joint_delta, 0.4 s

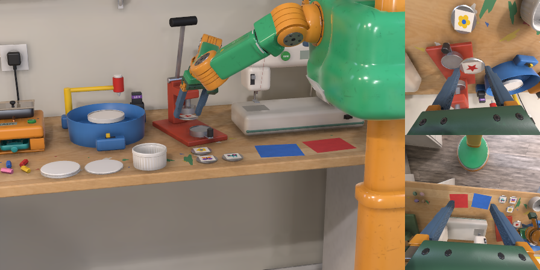R joints 122 5 -85 92 -58 96 -90, 277 20 1080, 0 0 -100, 0 100 0, 80. L joints 41 43 -34 81 35 -78 34, 493 324 859, 44 19 -88, -29 95 5, 56. Torso joints 797. Camera -1283 662 1371, 93 -20 -31, -21 -98 -1

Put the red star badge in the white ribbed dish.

R500501500501500500500500 L511587514444593383388490
